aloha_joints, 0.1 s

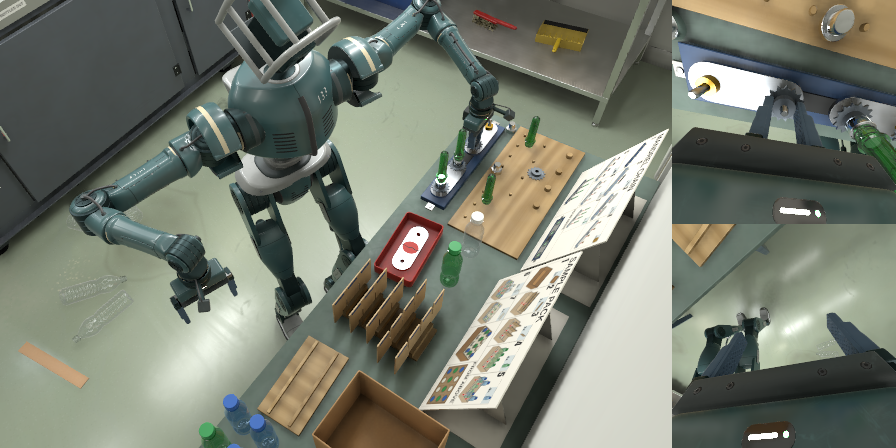R joints 72 87 -61 114 -86 100 -153, 356 -420 199, 0 0 -100, 0 -100 0, 110. L joints 86 112 -104 118 83 -74 26, 236 512 57, 0 0 -100, 34 -94 0, 29. Torso joints 427. Base. Camera 1089 -482 1350, -52 29 -80, 56 83 -6
[1.502, 1.960, -1.822, 2.054, 1.443, -1.285, 0.460, 0.26, 1.264, 1.518, -1.070, 1.994, -1.504, 1.754, -2.662, 1.00, 0.427, 0.000, 0.000, 0.000]

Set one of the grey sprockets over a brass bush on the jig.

[1.501, 1.959, -1.824, 2.053, 1.442, -1.282, 0.460, 0.40, 1.264, 1.517, -1.070, 1.994, -1.504, 1.755, -2.662, 1.00, 0.426, 0.000, 0.000, 0.000]
